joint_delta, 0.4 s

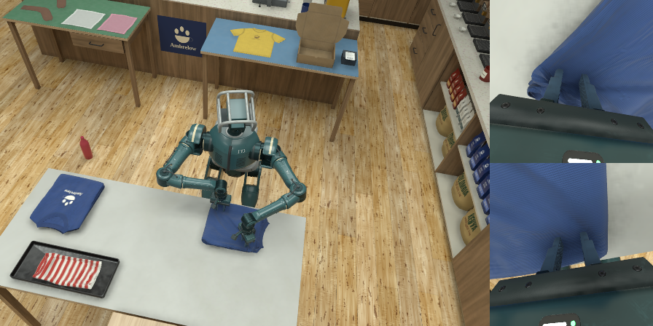R joints 88 18 -93 115 -93 87 98, 331 -3 822, -1 0 -100, -1 -100 0, 30. L joints 96 36 -102 89 -85 81 -3, 512 172 826, 1 -1 -100, -81 -58 0, 29. Torso joints 279. Base. Camera 1532 227 2618, -66 -7 -75, -18 98 7

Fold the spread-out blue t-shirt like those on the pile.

R497501497500496498499501 L500526500502498502476501
